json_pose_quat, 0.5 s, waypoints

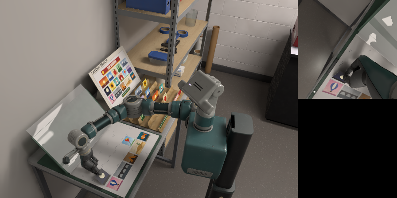R 495 114 35, -77 13 -63, 59 -23 -77, 0, tips 16 41 124, 17 52 126, 6 44 67, -10 41 59, -21 40 53. Base. Camera 117 784 1084, 16 -77 -62, -97 -23 3
{"arm": {"position": [0.495, 0.114, 0.035], "rotation": [0.312, -0.725, -0.537, 0.297], "gripper": 0.000, "thumb": [0.016, 0.041, 0.124], "index": [0.017, 0.052, 0.126], "middle": [0.006, 0.044, 0.067], "ring": [-0.010, 0.041, 0.059], "little": [-0.021, 0.040, 0.053]}, "base": [0.000, 0.000, 0.000]}

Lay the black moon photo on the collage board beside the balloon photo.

{"arm": {"position": [0.496, 0.114, 0.033], "rotation": [0.311, -0.722, -0.542, 0.297], "thumb": [0.016, 0.046, 0.122], "index": [0.017, 0.047, 0.124], "middle": [0.006, 0.044, 0.066]}}
